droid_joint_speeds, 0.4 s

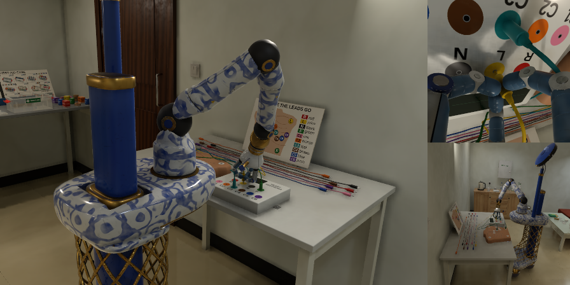R joints 61 48 45 131 -23 18 -78, 403 -19 67, 12 41 -91, 24 87 42, 6, tips 0 -6 129, 12 7 133, -12 3 133. Torso joints 590. Base. Camera -685 -889 614, 69 66 -28, 70 -72 3

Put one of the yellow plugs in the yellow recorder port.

[-0.05, 0.01, -0.05, -0.01, -0.02, -0.03, 0.02, 1.00, 0.000, 0.000, 0.000, 0.000, 0.000, 0.000, 0.003, -0.002, -0.002, 0.000, 0.000, 0.000, 0.000]
